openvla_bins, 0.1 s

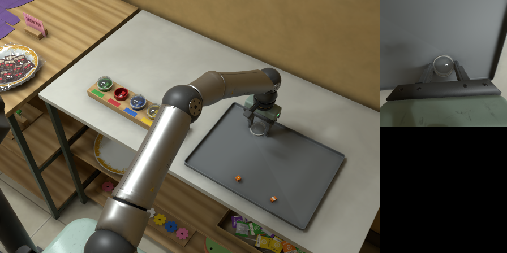R 231 4 1507, -1 64 77, -81 -45 36, 51. Base. Camera 1181, 1 -64 -77

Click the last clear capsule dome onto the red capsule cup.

123 123 124 128 128 128 106 128 128 128
